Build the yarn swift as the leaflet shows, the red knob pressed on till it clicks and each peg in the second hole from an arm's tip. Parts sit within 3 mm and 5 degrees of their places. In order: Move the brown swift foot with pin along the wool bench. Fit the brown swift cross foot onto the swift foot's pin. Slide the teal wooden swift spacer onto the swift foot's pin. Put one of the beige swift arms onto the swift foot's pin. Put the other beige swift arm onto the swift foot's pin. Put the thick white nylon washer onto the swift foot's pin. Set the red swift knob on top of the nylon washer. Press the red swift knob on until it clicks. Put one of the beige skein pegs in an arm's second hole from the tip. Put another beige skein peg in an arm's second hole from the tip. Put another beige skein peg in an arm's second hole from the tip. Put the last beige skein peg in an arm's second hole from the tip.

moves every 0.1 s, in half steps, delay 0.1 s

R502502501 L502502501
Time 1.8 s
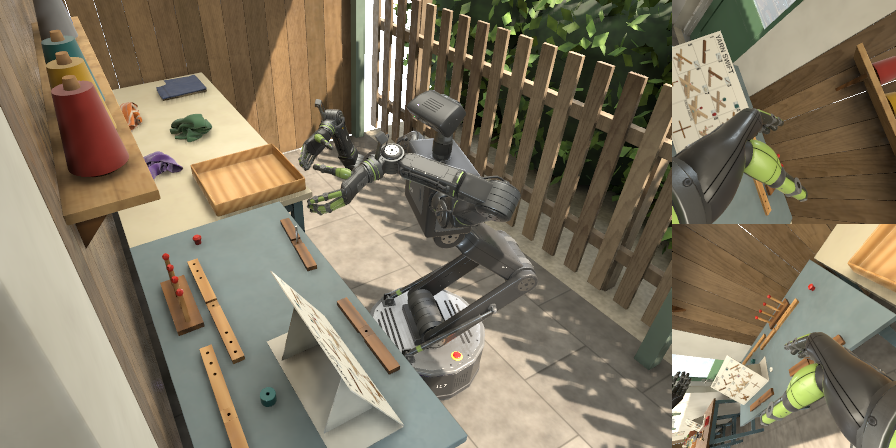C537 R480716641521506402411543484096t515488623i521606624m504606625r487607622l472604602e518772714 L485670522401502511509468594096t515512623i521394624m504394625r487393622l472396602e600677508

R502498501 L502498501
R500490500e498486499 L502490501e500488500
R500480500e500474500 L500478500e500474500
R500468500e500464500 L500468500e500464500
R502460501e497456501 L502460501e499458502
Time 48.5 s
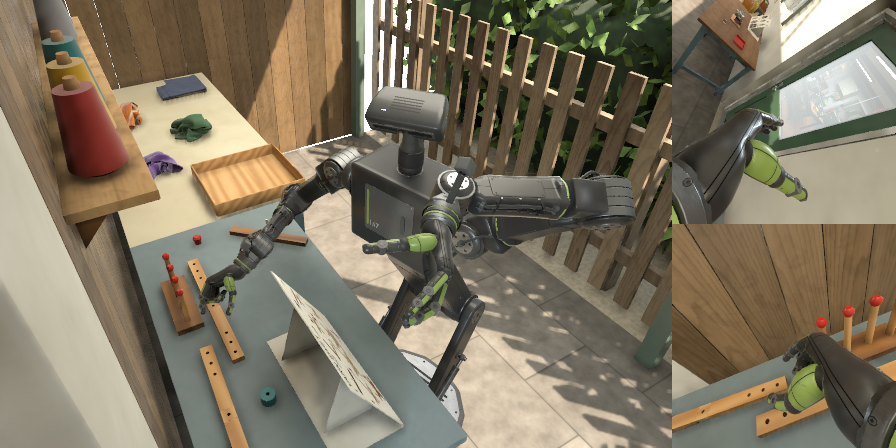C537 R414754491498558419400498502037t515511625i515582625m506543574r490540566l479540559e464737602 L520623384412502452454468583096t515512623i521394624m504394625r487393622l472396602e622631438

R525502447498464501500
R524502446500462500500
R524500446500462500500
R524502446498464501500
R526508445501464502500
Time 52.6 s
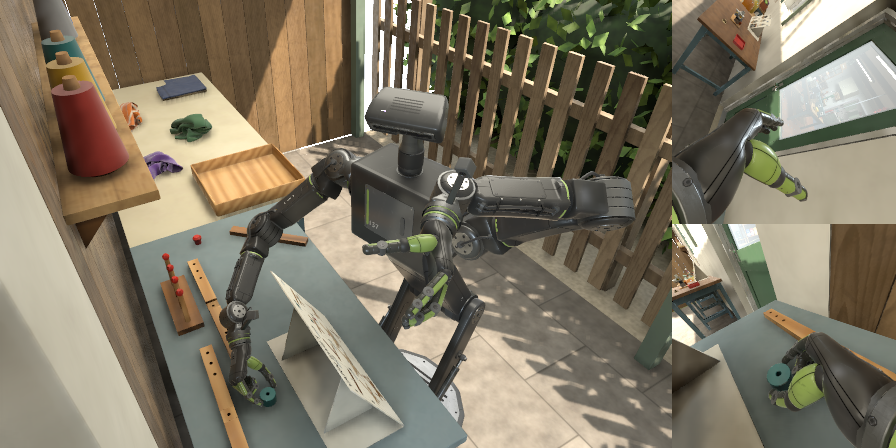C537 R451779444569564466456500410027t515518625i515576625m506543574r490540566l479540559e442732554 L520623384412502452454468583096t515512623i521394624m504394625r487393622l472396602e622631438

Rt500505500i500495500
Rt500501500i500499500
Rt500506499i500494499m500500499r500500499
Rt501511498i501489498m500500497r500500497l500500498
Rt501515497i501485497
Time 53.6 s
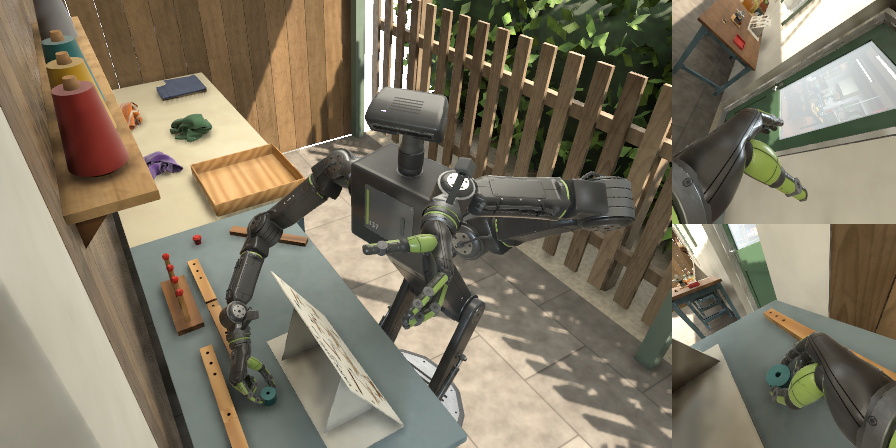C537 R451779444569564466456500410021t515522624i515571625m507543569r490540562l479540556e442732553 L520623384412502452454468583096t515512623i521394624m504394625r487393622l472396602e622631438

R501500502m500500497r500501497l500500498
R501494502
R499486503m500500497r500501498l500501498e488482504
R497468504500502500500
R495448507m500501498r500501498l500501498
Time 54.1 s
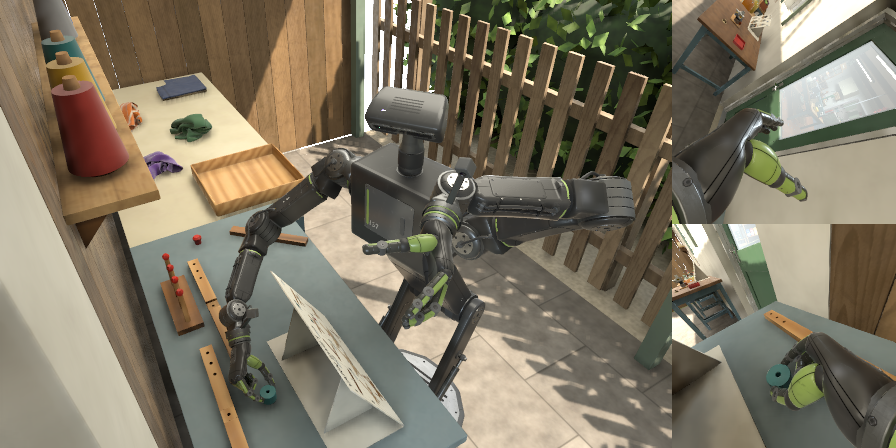C537 R451777444569564466455500410021t515522624i515571625m507543564r490541558l478541552e441730554 L520623384412502452454468583096t515512623i521394624m504394625r487393622l472396602e622631438

R483430520500508500500
R471418532500512500500
R462416541498516501500i502485497m500501500r499502499
R458418545497518499500
R457418548499520498500
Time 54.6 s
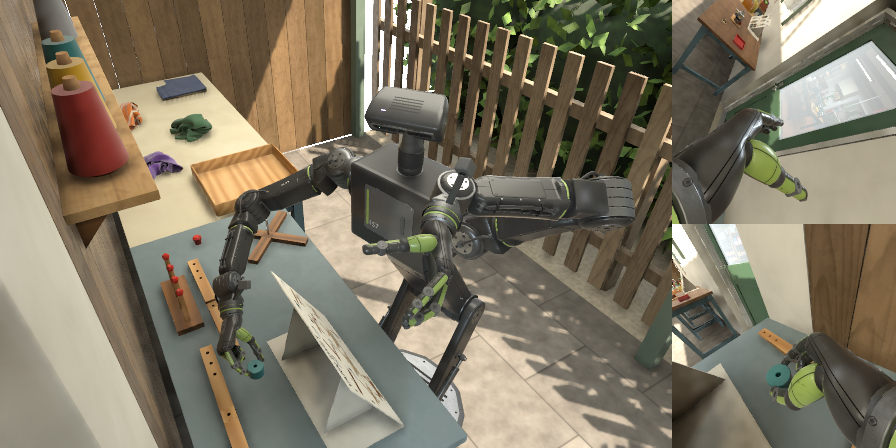C537 R443757451564565458445500416021t515522624i515571625m507545563r490542556l478541551e433718564 L520623384412502452454468583096t515512623i521394624m504394625r487393622l472396602e622631438

R457418548499520498500
R457420548500520500500e491442558
R457424553500522500500
R461442566499526498500
R467464581501530497500
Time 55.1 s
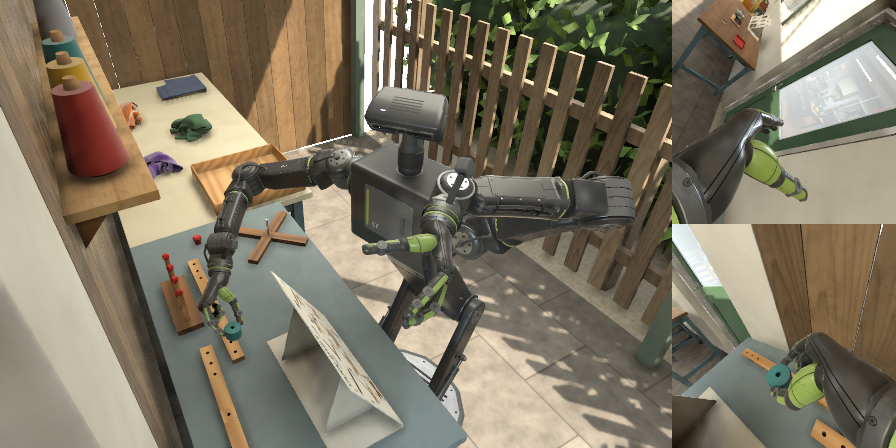C537 R430735464553565445429500430021t515522624i515571625m507545563r489543556l478541551e430703581 L520623384412502452454468583096t515512623i521394624m504394625r487393622l472396602e622631438

R472484592501534497500
R476496596500534500500
R480502595500534500500
R482506594499534498500
R489516595499534498500
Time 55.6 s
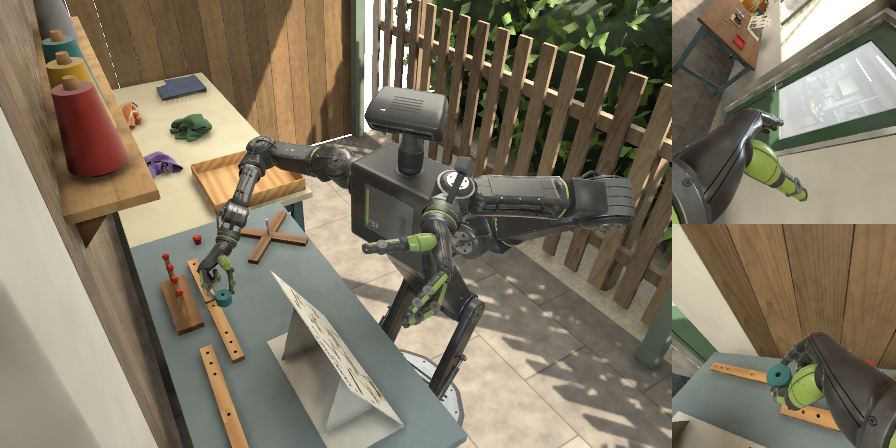C537 R421732489533565431410500457021t515522624i515571625m507545563r489543556l478541551e439693605 L520623384412502452454468583096t515512623i521394624m504394625r487393622l472396602e622631438

R500526596502534499500
R515538593502532499500e546444549 Le500500500
R523546591500530500500e544458543
R524546589500528500500
R522544581499526498500
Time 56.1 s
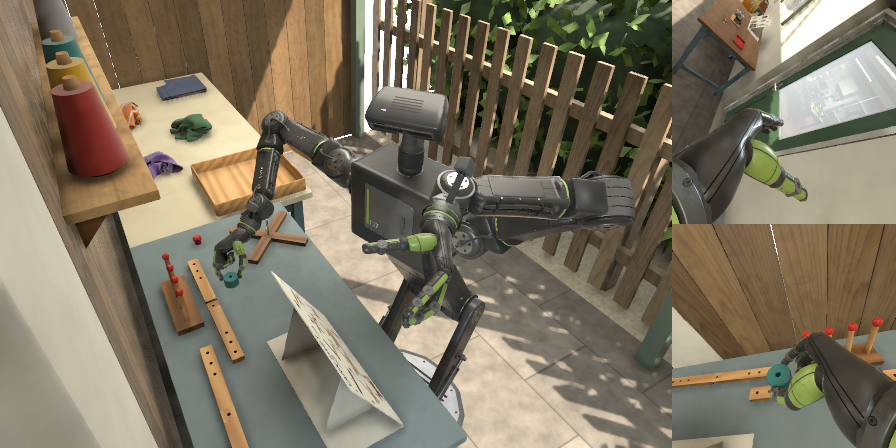C537 R422740515509565424401500487021t515522624i515571625m507545563r489543556l478541551e451679620 L520623384412502452454468583096t515512623i521394624m504394625r487393622l472396602e622631438

R518536564499522498500
R513526545500516500500
R507514523
hold
hold
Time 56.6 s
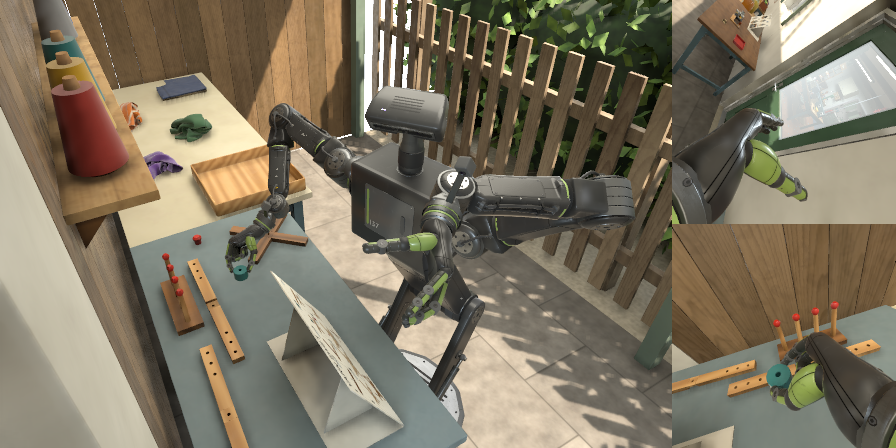C537 R425746528498564423400500502021t515522624i515571625m507545563r489543556l478541551e457674624 L520623385412502452454468583096t515512623i521394624m504394625r487393622l472396602e622631438

hold
hold
R502502499
R501504497
hold
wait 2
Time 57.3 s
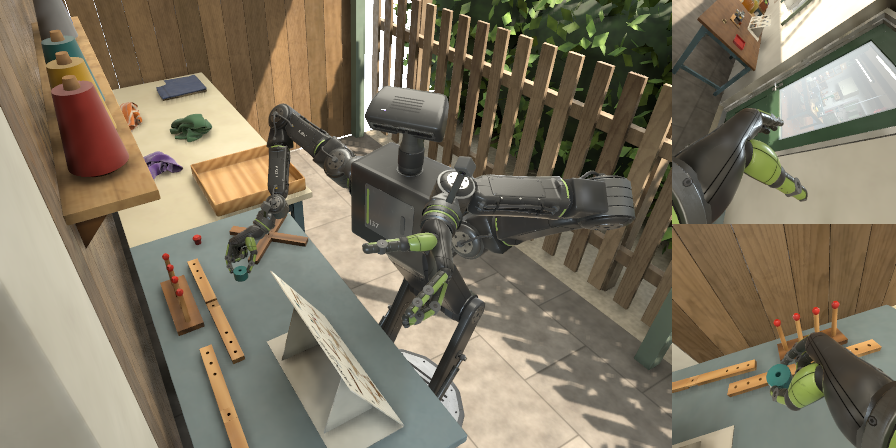C537 R425747527498564423400500502021t515522624i515571625m507545563r489543556l478541551e457675624 L520623384412502452454468583096t515512623i521394624m504394625r487393622l472396602e622631438

B498498495
B493494482
B487489465
B481484450
B477481442
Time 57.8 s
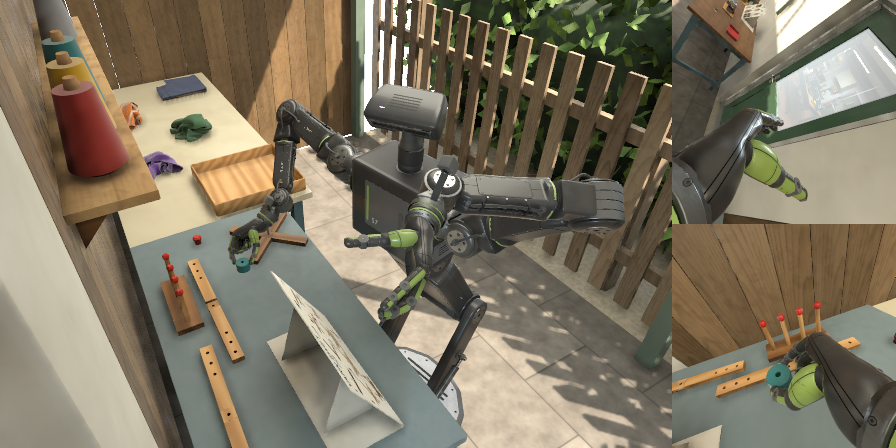C537 R426747541493564424400500509021t515522624i515571625m507545563r489543556l478541551e463675633 L510624391409502459460468586096t515512623i521394624m504394625r487393622l472396602e617631438

B477481442
B480484449
B485488461
B493494479
hold
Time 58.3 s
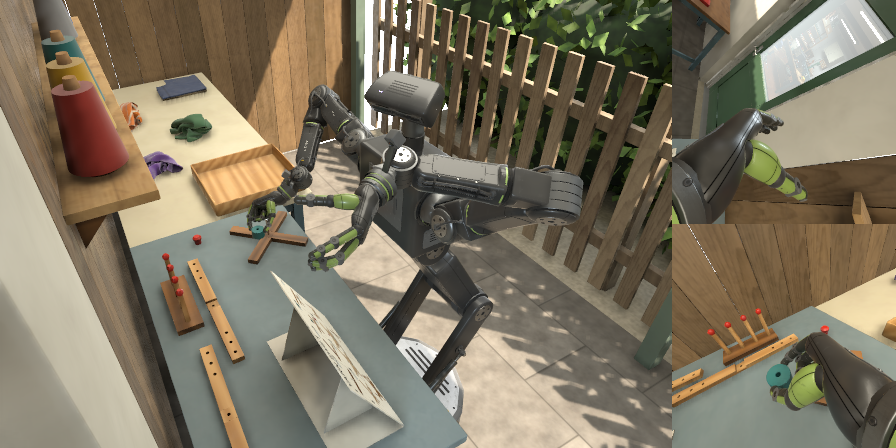C537 R433747579479564426404500528021t515522624i515571625m507545563r489543556l478541551e488675662 L488623417403502476477469592096t515512623i521394624m504394625r487393622l472396602e601631441

hold
hold
hold
hold
hold
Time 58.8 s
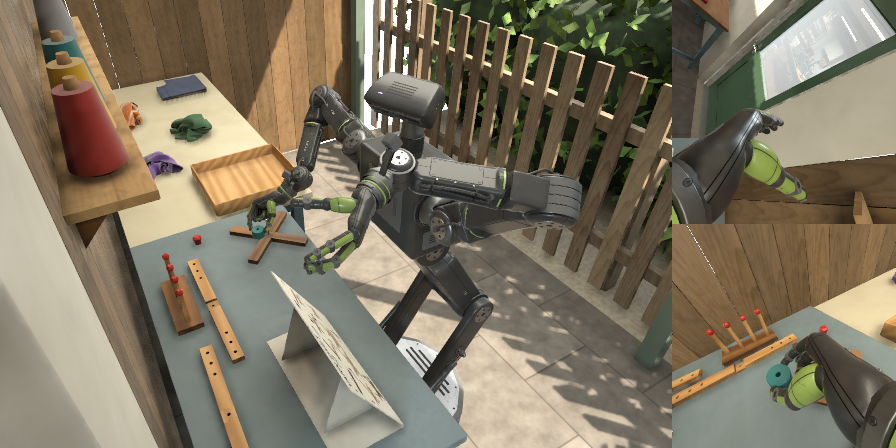C537 R433747577479564426404500528021t515522624i515571625m507545563r489543556l478541551e489675663 L487623415403502476477468592096t515512623i521394624m504394625r487393622l472396602e600631441

hold
hold
R499498498
R491478505
R481454512500502500500
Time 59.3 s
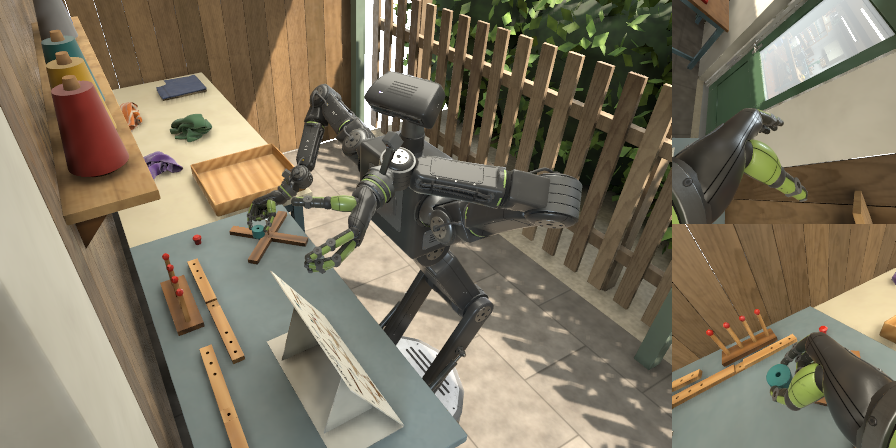C537 R433746578479564426404500528021t515522624i515571625m507545563r489543556l478541551e489675663 L487623415403502476477468592096t515512623i521394624m504394625r487393622l472396602e600631441

R472430517500504500500e545472511
R469414519500504500500e552468510
R472404519498504501500
R476402518
R482398513498504501500
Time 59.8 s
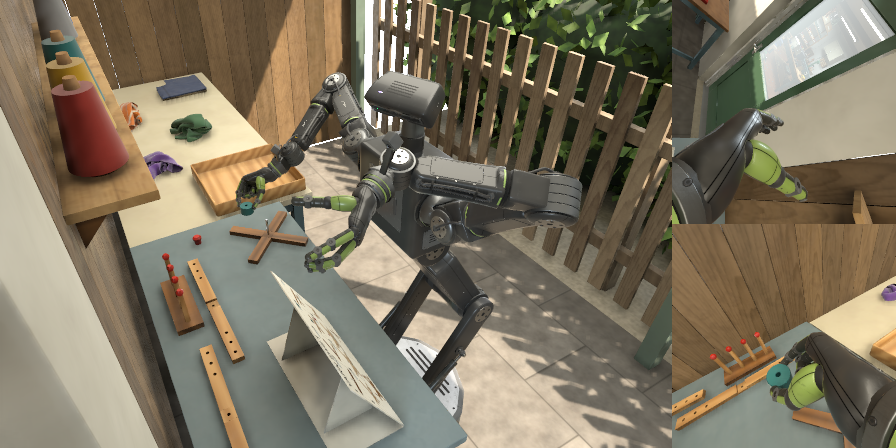C537 R425724583476564427405500531021t515522624i515571625m507545563r489543556l478541551e500666665 L487623415403502476477468592096t515512623i521394624m504394625r487393622l472396602e600631441

R488398511
R489398509500504500500
R486398512500504500500
R482400516500504500500
R482408522498506501500
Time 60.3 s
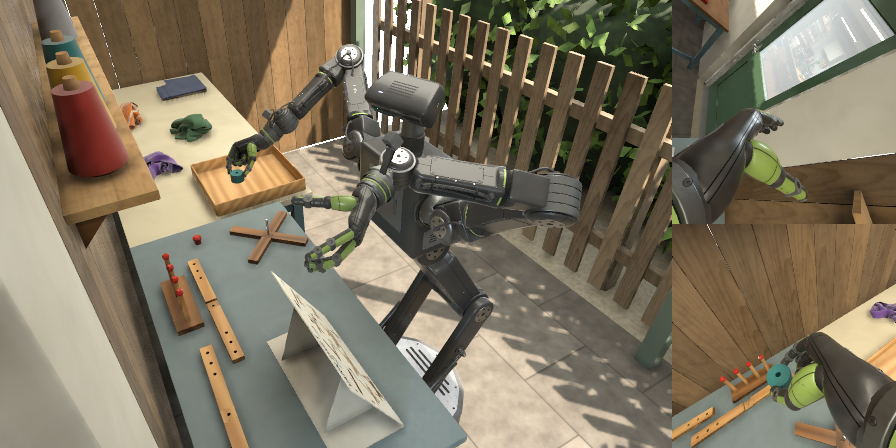C537 R421696587474565428406500535021t515522624i515571625m507545563r489543556l478541551e510639656 L487623416403502476477468592096t515512623i521394624m504394625r487393622l472396602e600631441

R489442523498506501500
R495480528498506501500
R495496534498508501500e518504503
R496498535498508501500e518510511
R499498535500508500500e518510511
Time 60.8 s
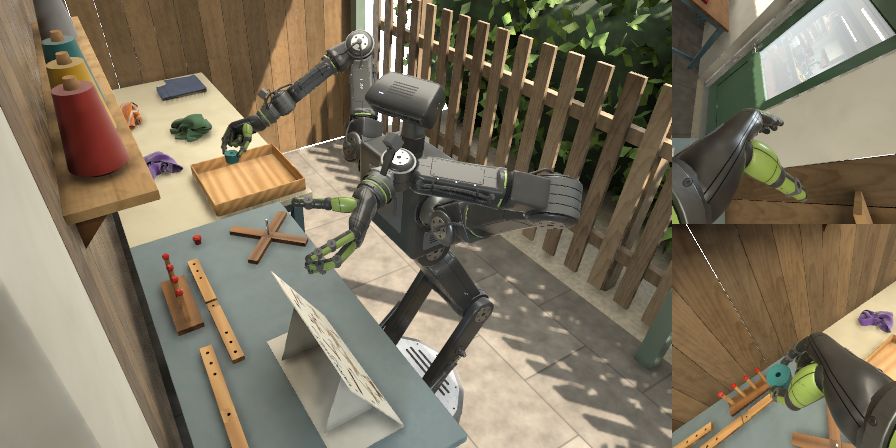C537 R418685594469564430409500541021t515522624i515571625m507545563r489543556l478541551e518624644 L487623415403502476477468592096t515512623i521394624m504394625r487393622l472396602e600631441

R499498533500508500500e518514514
R503512524500506500500e514524522
R507532520502504499500e509546540
R510544520502506499500e509564553
R510546520500506500500
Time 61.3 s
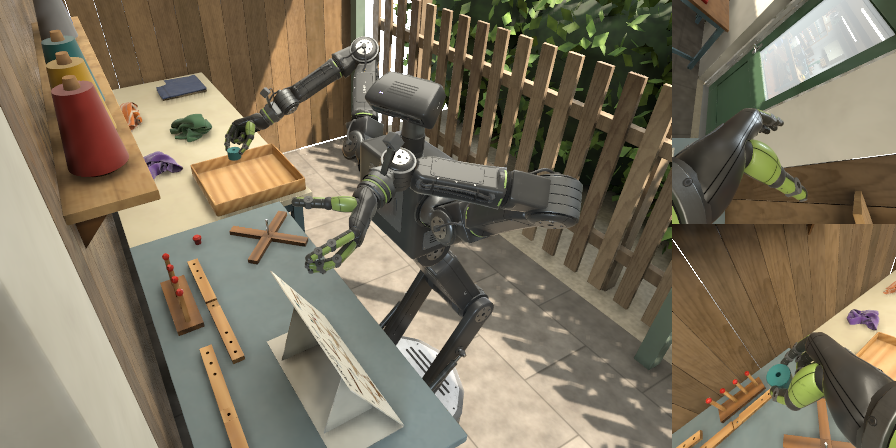C537 R419687601465564432411500545021t515522624i515571625m507545563r489543556l478541551e522631650 L487623415403502476477468592096t515512623i521394624m504394625r487393622l472396602e600631441

R512556519500504500500
R519580518500504500500
R523598517500504500500
R522604516502504499500
R522604516502504499500e510580520
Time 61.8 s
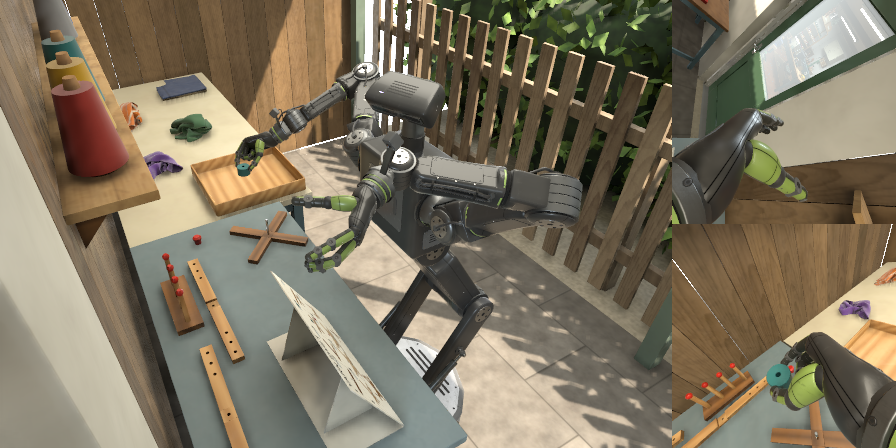C537 R423708608462563433413500549021t515522624i515571625m507545563r489543556l478541551e525656664 L487623416403502476477468592096t515512623i521394624m504394625r487393622l472396602e600631441

R523604517503504500500e515574514
R526604517503504500500e521578508
R526604517502504499500e524582503
R523604517502504499500
R520600517503504497500
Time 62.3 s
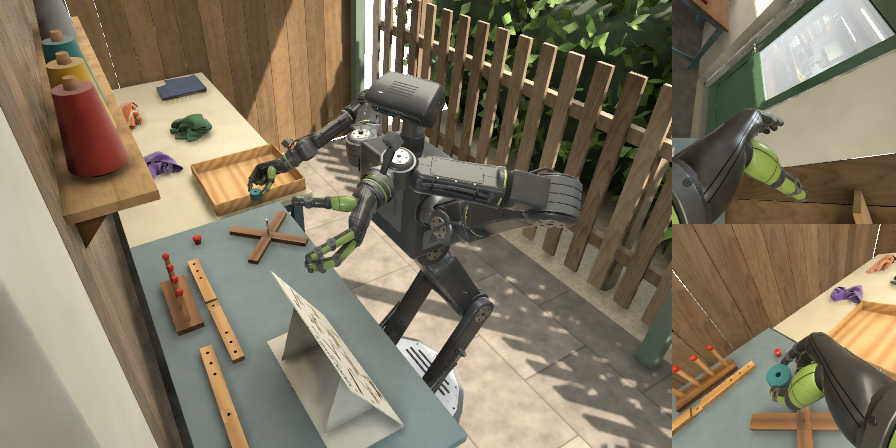C537 R429736612459563434415500553021t515522624i515571625m507545563r489543556l478541551e530680668 L487623415403502476477468592096t515512623i521394624m504394625r487393622l472396602e600631441

R516588512
R511570506502502499500
R504546502
R502522499
hold
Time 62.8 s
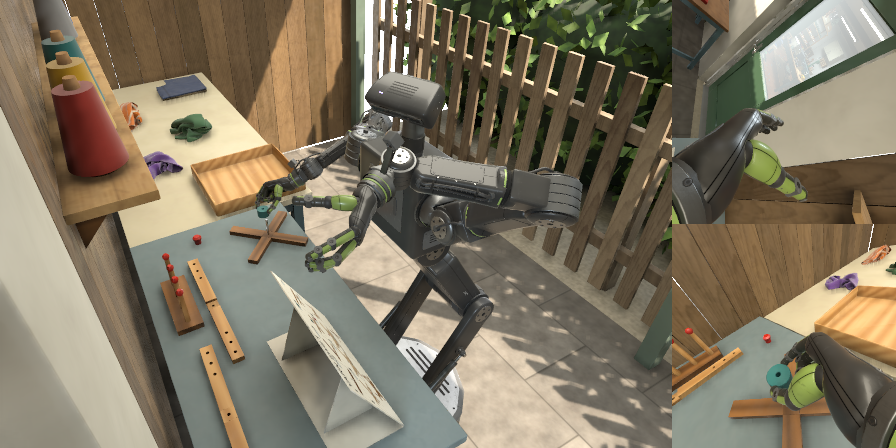C537 R432754614458564435416500554021t515522624i515571625m507545563r489543556l478541551e535698666 L487623416403502476477468592096t515512623i521394624m504394625r487393622l472396602e600631441

hold
R499502498
hold
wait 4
R508502493502500499500
R516502488503500497500
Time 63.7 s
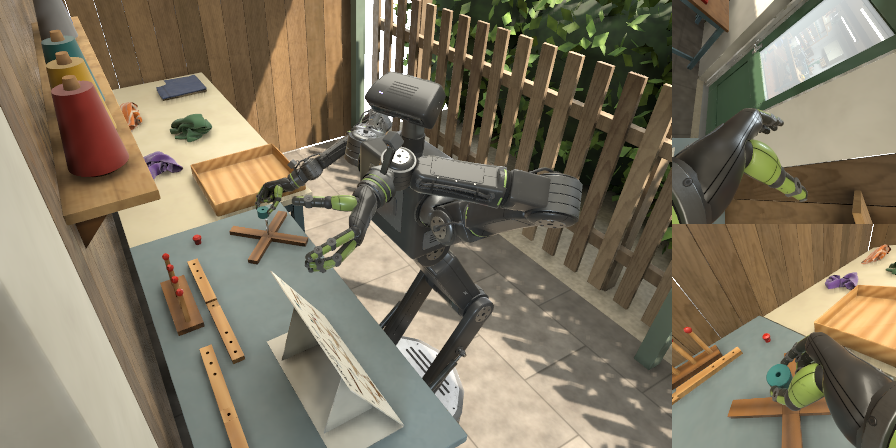C537 R432755614458564436416500554021t515522624i515571625m507545563r489543556l478541551e535698666 L487623415403502476477468592096t515512623i521394624m504394625r487393622l472396602e600631441

R513502491
hold
hold
hold
hold
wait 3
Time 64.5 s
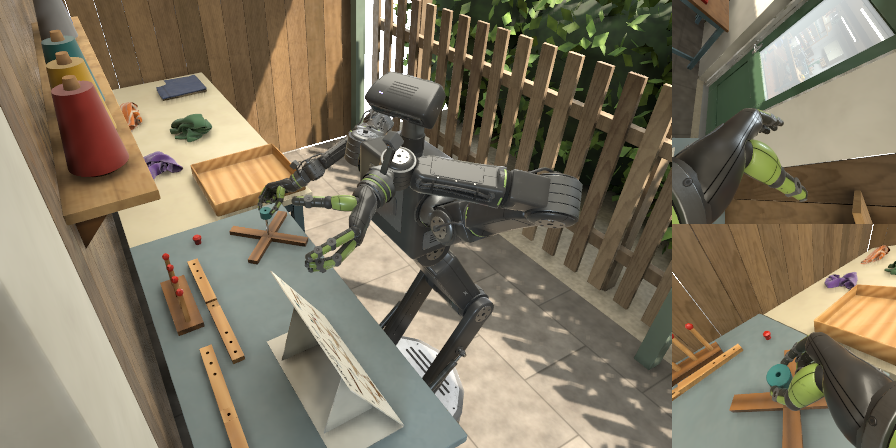C537 R435754612459565436416500554021t515522624i515571625m507545563r489543556l478541551e536698666 L487623415403502476477468592096t515512623i521394624m504394625r487393622l472396602e600631441

hold
R502504499503500500500
R503508497504500502500
R502510499
R500508500
R499508498
hold
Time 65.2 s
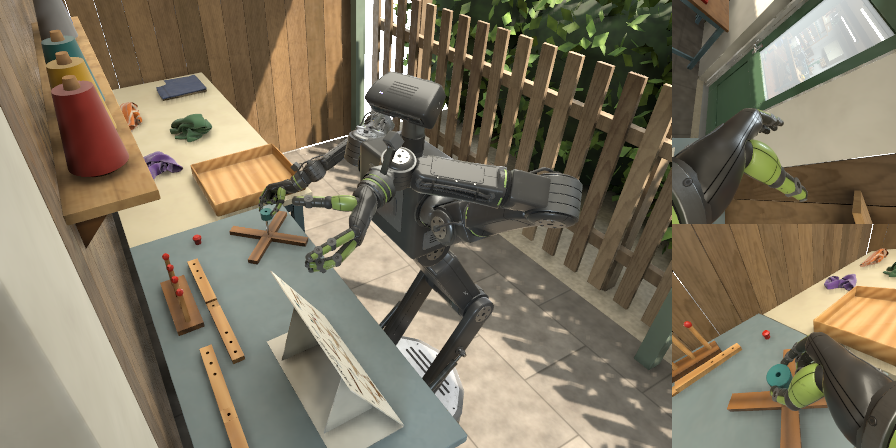C537 R435756612459566437416498554021t515522624i515571625m507545563r489543556l478541551e537699665 L487623415403502476477468592096t515512623i521394624m504394625r487393622l472396602e600631441

R497506500
R497506500
R497506497
R497506497
R499508498
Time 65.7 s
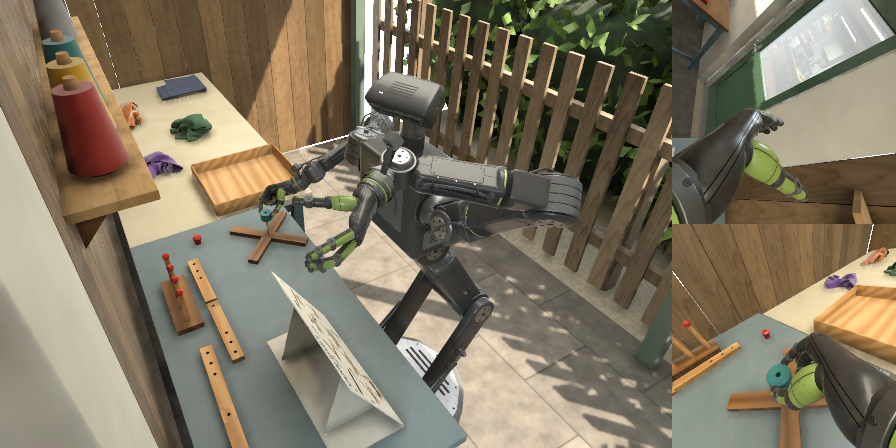C537 R435757612459566437416499554021t515522624i515571625m507545563r489543556l478541551e536701665 L487623415403502476477468592096t515512623i521394624m504394625r487393622l472396602e600631441

R500510500
R500512500
R500514500
R500516500502500499500
R499500498
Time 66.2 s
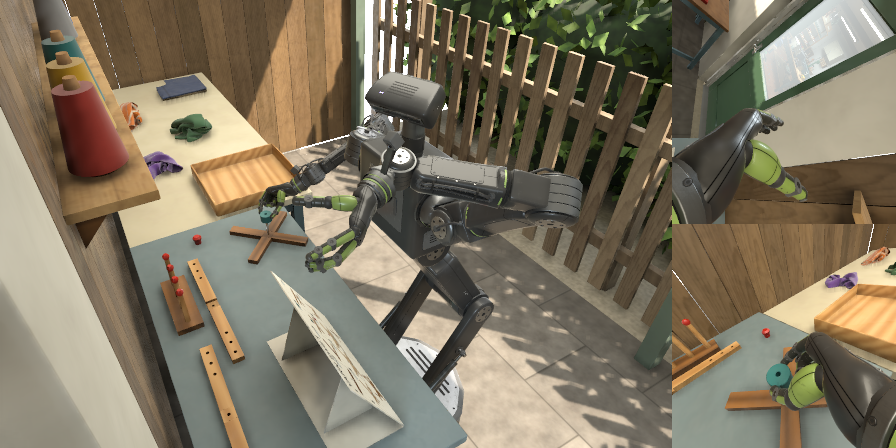C537 R435759612458566437416498554021t516522624i516571625m507545563r489543556l478541551e536702664 L487623415403502476477468592096t515512623i521394624m504394625r487393622l472396602e600631441

R499490498500500500500t501514497i501484496
hold
hold
R499502498
hold
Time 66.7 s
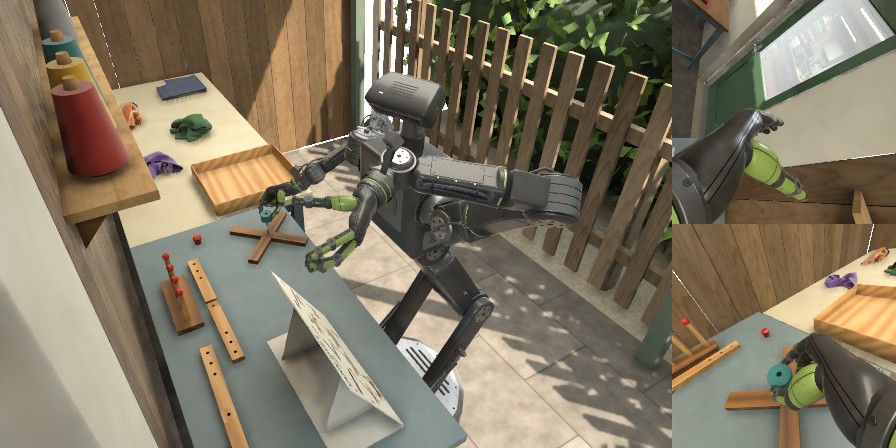C537 R435758612459566438416498554021t515522624i514571625m507545563r489543556l478541551e536702665 L487623415403502476477468592096t515512623i521394624m504394625r487393622l472396602e600631441

hold
R500498500
R500496500
R500494497
R500496497
hold
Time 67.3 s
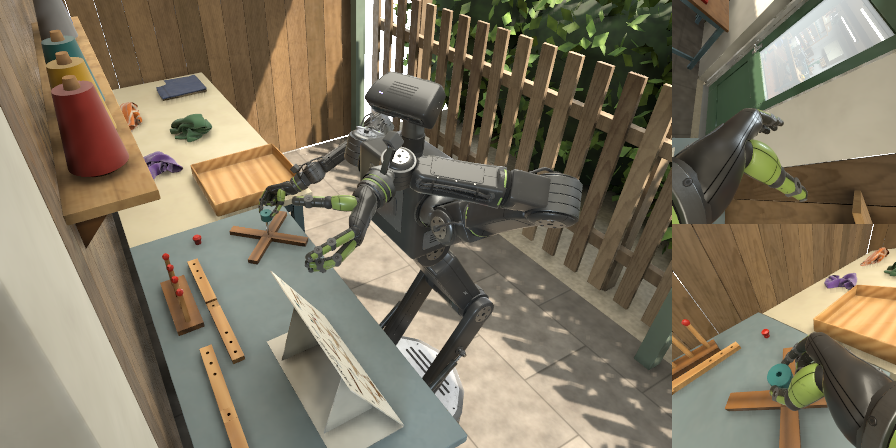C537 R435757612459566438416498554021t515522624i514571625m507545563r489543556l478541551e536701665 L487623415403502476477468592096t515512623i521394624m504394625r487393622l472396602e600631441

hold
hold
Rt500514497i503484496
hold
hold
hold
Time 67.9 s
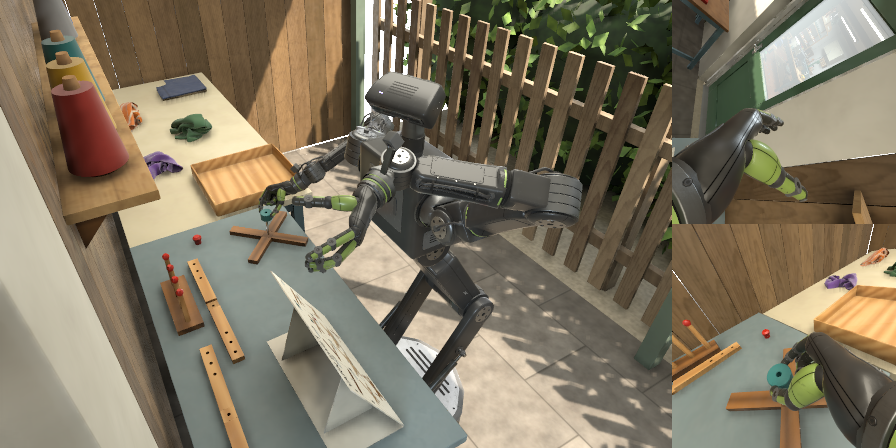C537 R435757612459566438416498554021t515522624i515571625m507545563r489543556l478541551e536700665 L487623415403502476477468592096t515512623i521394624m504394625r487393622l472396602e600631441

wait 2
R497502500
R495502497499500496500
R493504495498500494500
R495506497499500496500
R497508500
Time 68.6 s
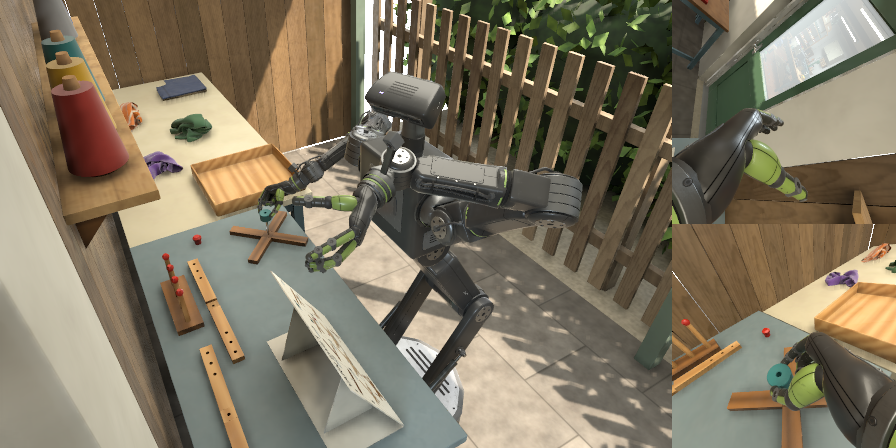C537 R434757612460567437416501554021t515522624i515571625m507545563r489543556l478541551e534699666 L487623415403502476477468592096t515512623i521394624m504394625r487393622l472396602e600631441

R499506498
R500506497
R502504499
R500504503
R498504501
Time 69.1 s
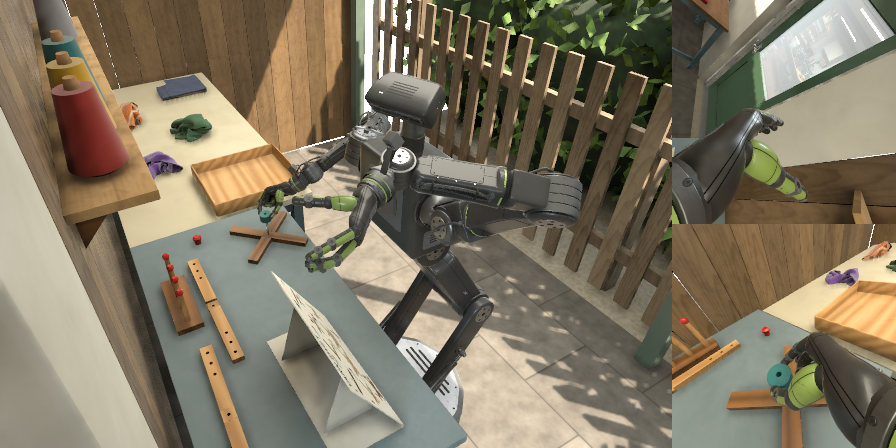C537 R434758612461567437416501554021t515522624i515571625m507545563r489543556l478541551e533700666 L487623415403502476477468592096t515512623i521394624m504394625r487393622l472396602e600631441

R497506500
hold
R499504498
R499506498
R499508498
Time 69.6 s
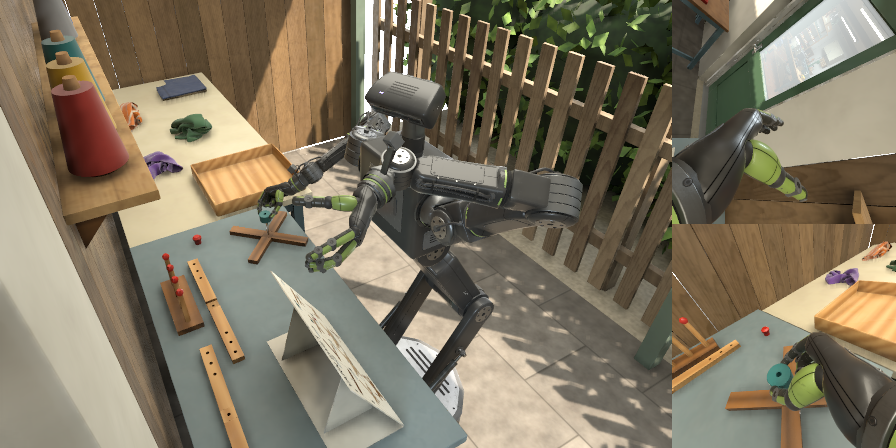C537 R434759612461567437416501554021t515522624i516571625m507545563r489543556l478541551e533700666 L487623415403502476477468592096t515512623i521394624m504394625r487393622l472396602e600631441

R500512500
R499502498
R499498498
hold
hold
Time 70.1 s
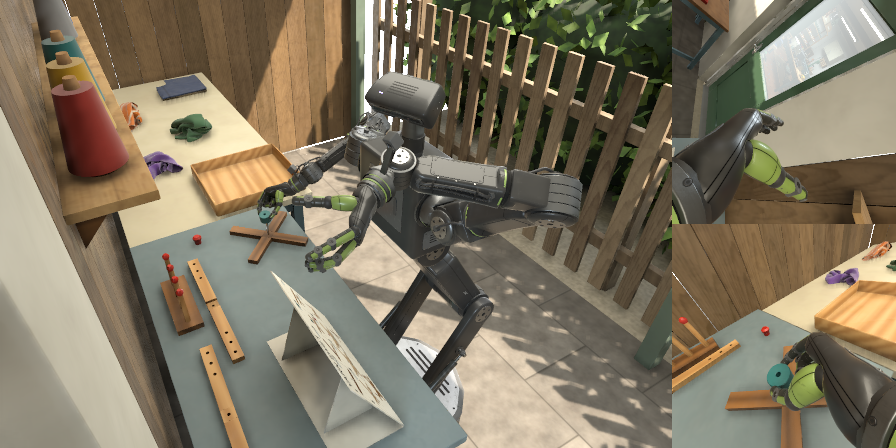C537 R434759612461567437416501554021t515522624i516570625m507545563r489543556l478541551e533700666 L487623416403502476477468592096t515512623i521394624m504394625r487393622l472396602e600631441

hold
hold
R500498500
R500496500
R500496497
R499496498
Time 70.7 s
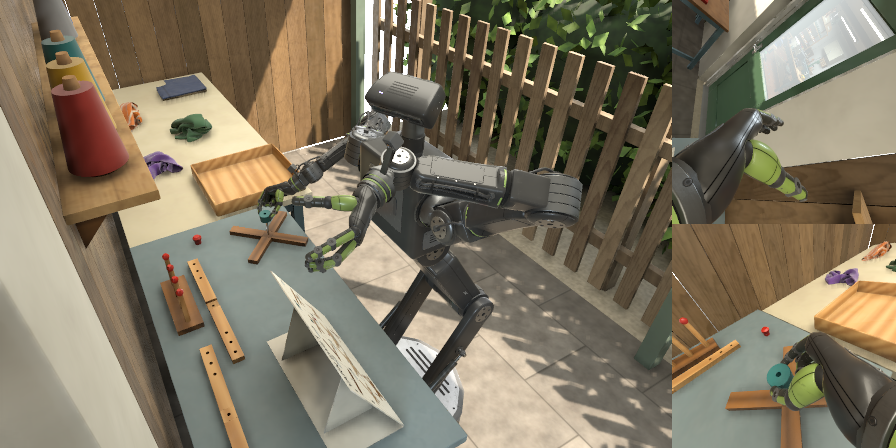C537 R434758612461567437416501554021t515522624i516570625m507545563r489543556l478541551e533699666 L487623416403502476477468592096t515512623i521394624m504394625r487393622l472396602e600631441

R499498498
hold
hold
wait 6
R500502500496500501500
R500502503490500506500
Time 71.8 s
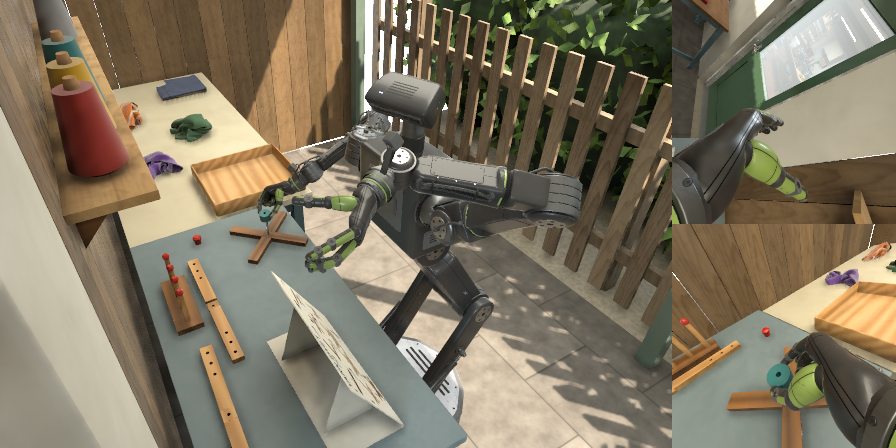C537 R434757612461567437416501554021t515522624i516570625m507545563r489543556l478541551e533699666 L487623415403502476477468592096t515512623i521394624m504394625r487393622l472396602e600631441

R500504503490500506500
hold
R500504497
R499506498
R499508498
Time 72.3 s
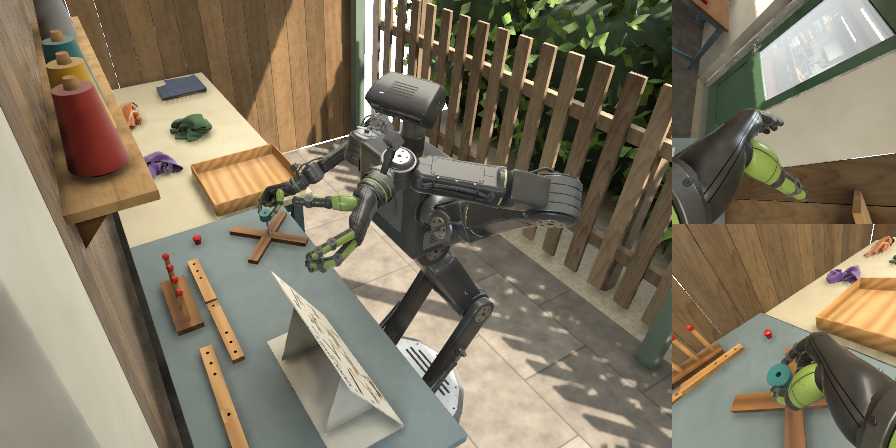C537 R434758612459562433416502554021t515522624i516570625m507545563r489543556l478541551e536702665 L487623416403502476477468592096t515512623i521394624m504394625r487393622l472396602e600631441

hold
R499506498
hold
R500504500
R498504501
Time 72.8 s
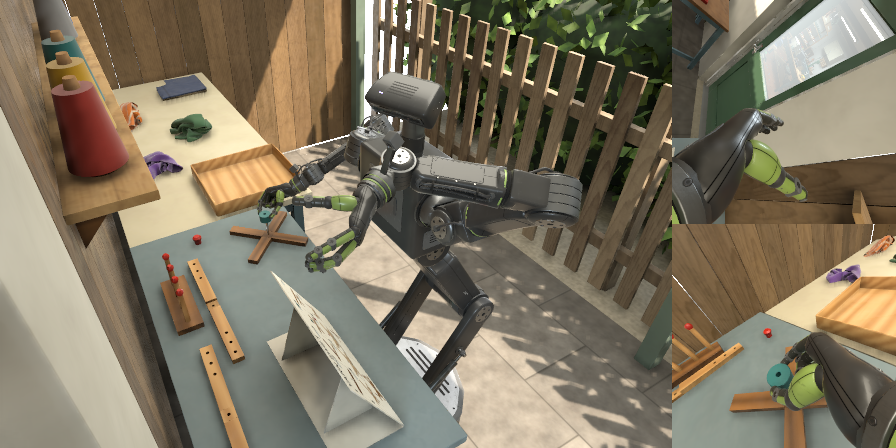C537 R434759612459562433416502554021t515522624i516570625m507545563r489543556l478541551e536703664 L487623415403502476477468592096t515512623i521394624m504394625r487393622l472396602e600631441

hold
R496506498
R497506497
R500506500
R500510500
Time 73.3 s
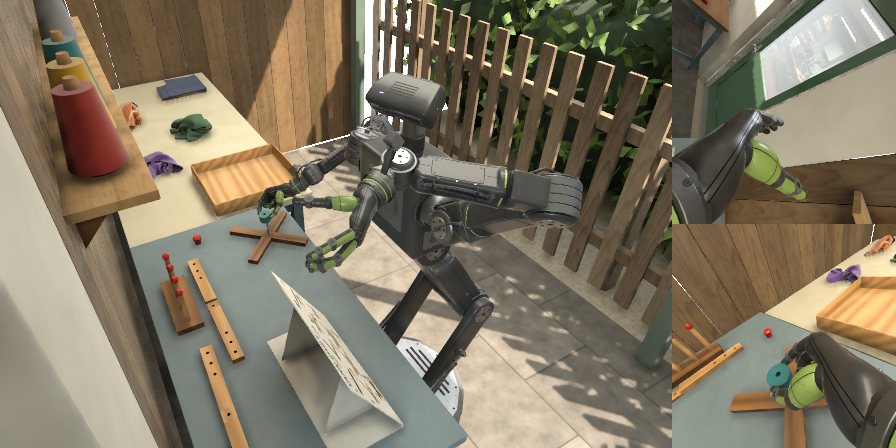C537 R433759612459562433416502554021t516522624i516570625m507545563r489543556l478541551e536703664 L487623415403502476477468592096t515512623i521394624m504394625r487393622l472396602e600631441

R500514500
R500502500
hold
hold
hold
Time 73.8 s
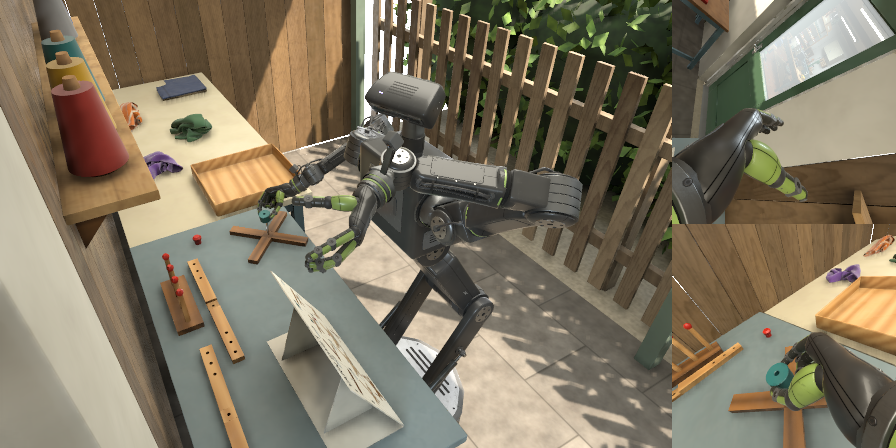C537 R433759612459562433416502554021t515522624i516570625m507545563r489543556l478541551e536703664 L487623416403502476477468592096t515512623i521394624m504394625r487393622l472396602e600631441

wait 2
R500498497
R500496497
R500496500
R500496500
R499498498
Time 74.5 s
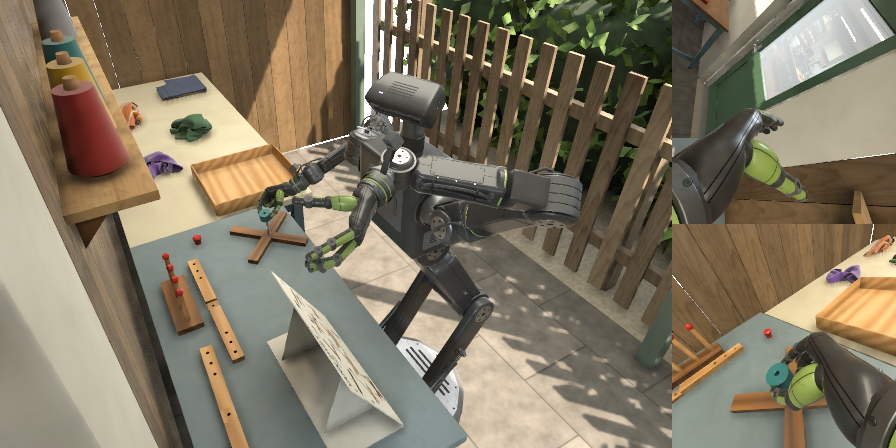C537 R434758612459562433416502554021t515522624i516570625m507545563r489543556l478541551e536703664 L487623415403502476477468592096t515512623i521394624m504394625r487393622l472396602e600631441

hold
hold
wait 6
R500502500497500503500
R502502499494500505500
R503502500494500505500
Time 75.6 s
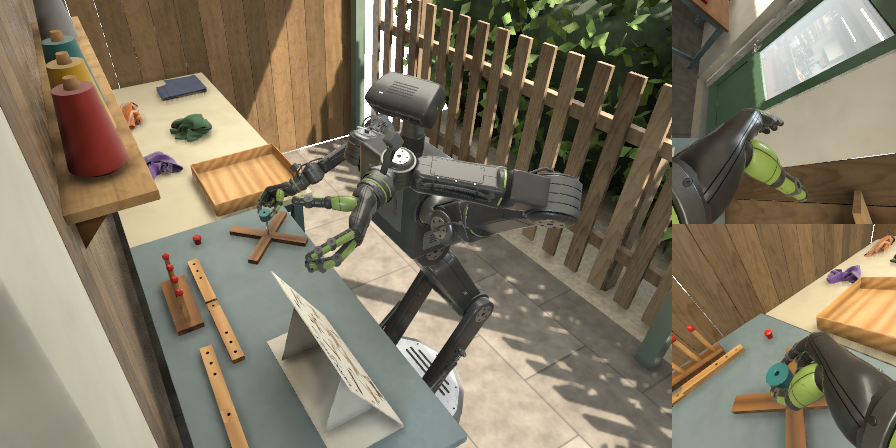C537 R434758612458560432416502554021t515522624i516570625m507545563r489543556l478541551e537703664 L487623415403502476477468592096t515512623i521394624m504394625r487393622l472396602e600631441

R501502502495500504500
R500504500495500504500
R500504500493500504500
R500502500493500504500
R503502500494500505500
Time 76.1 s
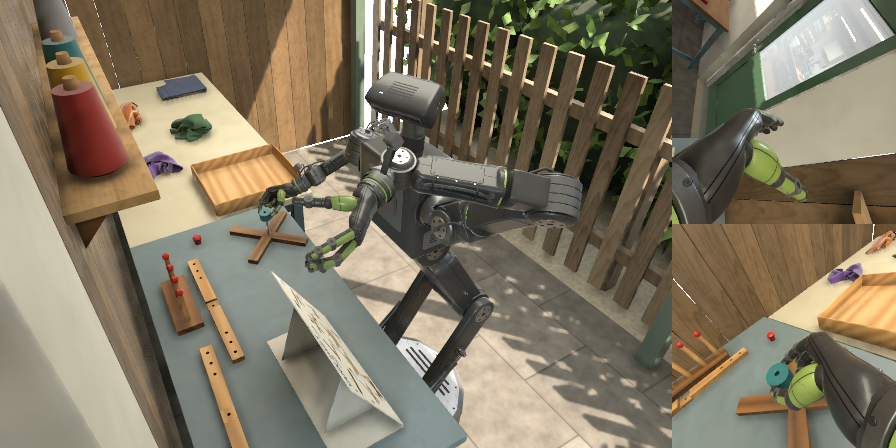C537 R434758612456555429416501554021t515522624i516570625m507545563r489543556l478541551e540707662 L487623415403502476477468592096t515512623i521394624m504394625r487393622l472396602e600631441

R503502500494500505500
R500502500495500504500
R500504500497500503500
hold
R499502498
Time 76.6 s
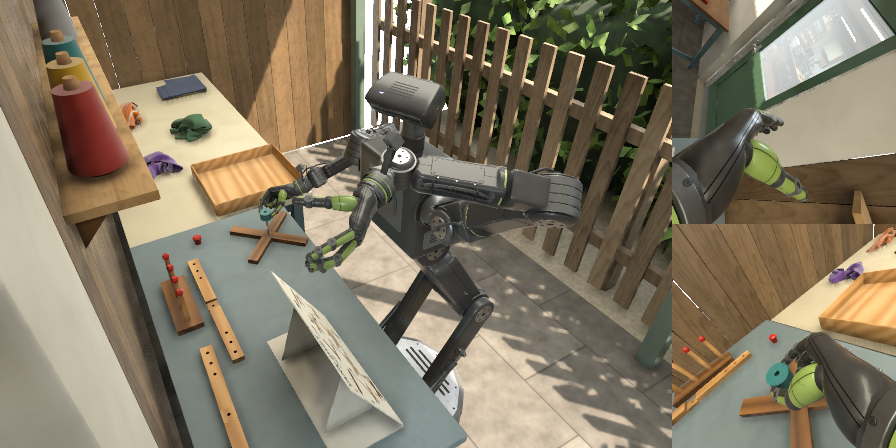C537 R434758612453549427416500554021t515522624i516570625m507545563r489543556l478541551e543710660 L487623415403502476477468592096t515512623i521394624m504394625r487393622l472396602e600631441

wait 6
R499504498
R499508498499500498500
R499510498t502515497
R499508498499500498500
R499508498
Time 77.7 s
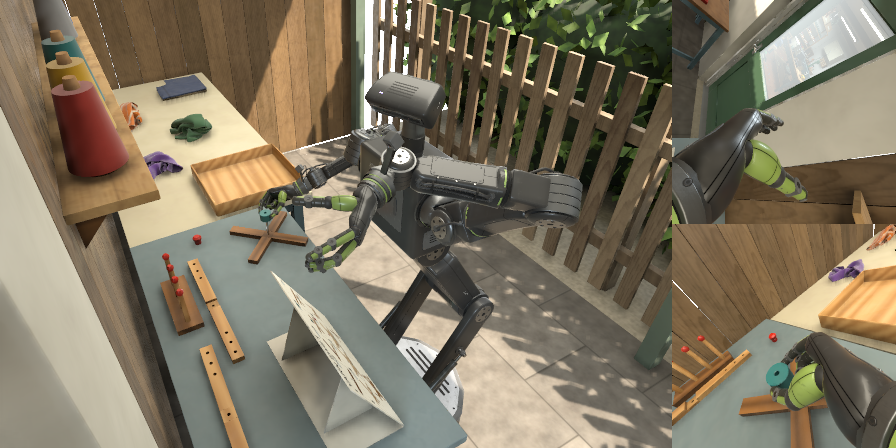C537 R434759612454549426416501554021t515522624i516570625m507545563r489543556l478541551e543711660 L487623415403502476477468592096t515512623i521394624m504394625r487393622l472396602e600631441

hold
R500506500
hold
R500504500
R498504501
R497506500
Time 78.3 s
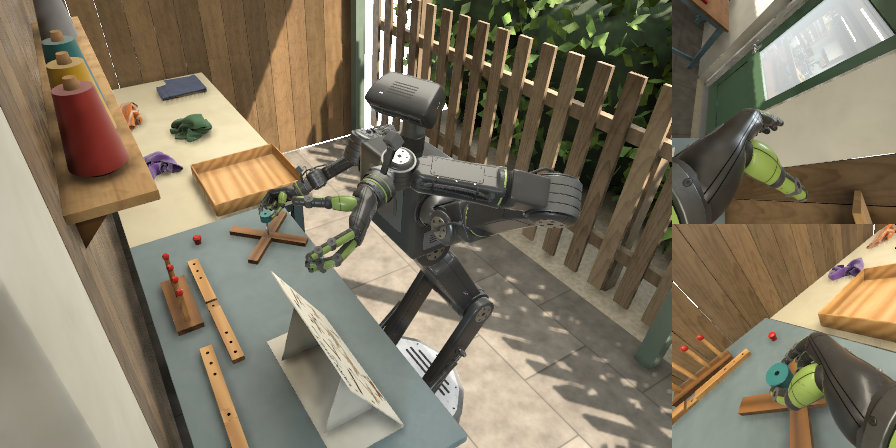C537 R434760612454549426416502554021t515522624i516570625m507545563r489543556l478541551e543712659 L487623415403502476477468592096t515512623i521394624m504394625r487393622l472396602e600631441

hold
R497506500
R499506498
R499508498
R500514500
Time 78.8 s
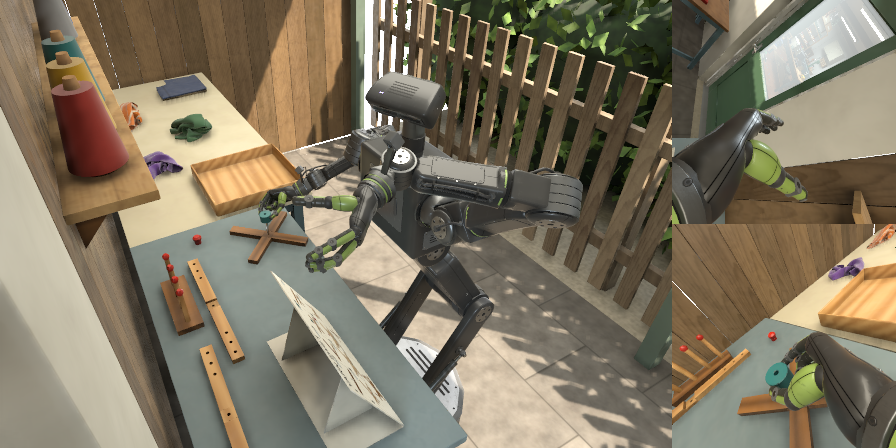C537 R434760612454549426416502554021t516522624i516570625m507545563r489543556l478541551e543712659 L488623415403502476477468592096t515512623i521394624m504394625r487393622l472396602e600631441

R499502498
R499498498t498515497i501486497
R499500498
hold
hold
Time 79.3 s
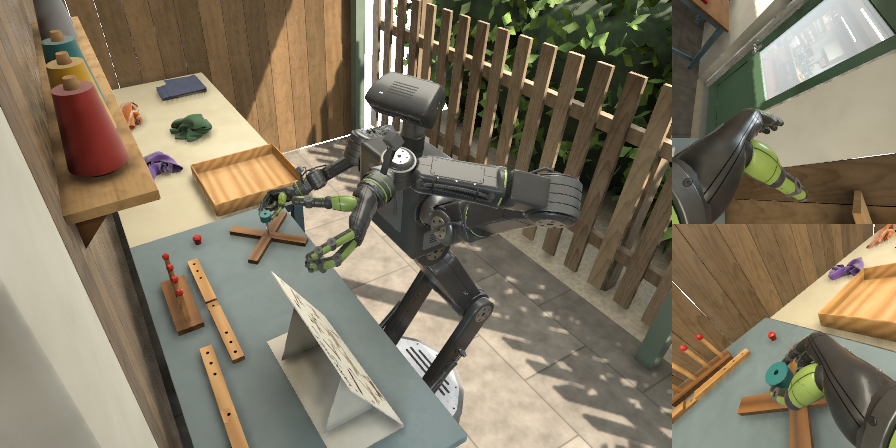C537 R434760612454549426416502554021t515522624i515570625m507545563r489543556l478541551e543712659 L487623415403502476477468592096t515512623i521394624m504394625r487393622l472396602e600631441

hold
R500498500
R500496500
R499496498
R499496498
R499498498
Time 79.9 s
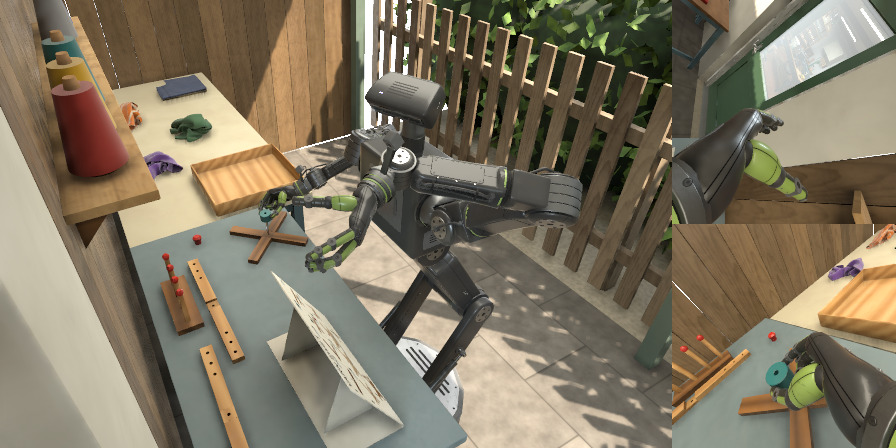C537 R434759612454549426416502554021t515522624i515570625m507545563r489543556l478541551e543711660 L487623415403502476477468592096t515512623i521394624m504394625r487393622l472396602e600631441

hold
hold
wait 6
R499502498497500503500
R500504497491500505500
R500506497490500504500
